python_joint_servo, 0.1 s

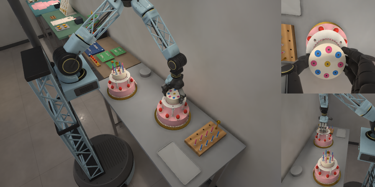R joints -3 54 -47 109 -120 -47 3, 592 -322 208, 1 4 -100, -14 99 4, 96, tips 0 -63 175, 30 48 177, 0 56 178, -30 50 178. Torso joints 766. Camera 20 -992 1075, 32 65 -69, 86 -50 -8
arm.servo_j([-0.057, 0.942, -0.829, 1.909, -2.103, -0.816, 0.052])
arm.gripper.move(0.096)
arm.move_thumb(0.000, -0.063, 0.175)
arm.move_index(0.030, 0.048, 0.177)
arm.move_middle(0.000, 0.056, 0.178)
arm.move_ring(-0.030, 0.050, 0.178)
torso.move(0.766)

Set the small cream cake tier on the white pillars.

arm.servo_j([-0.047, 0.944, -0.819, 1.916, -2.090, -0.808, 0.035])
arm.gripper.move(0.081)
arm.move_thumb(0.000, -0.054, 0.176)
arm.move_index(0.030, 0.042, 0.177)
arm.move_middle(0.000, 0.054, 0.178)
arm.move_ring(-0.030, 0.043, 0.178)
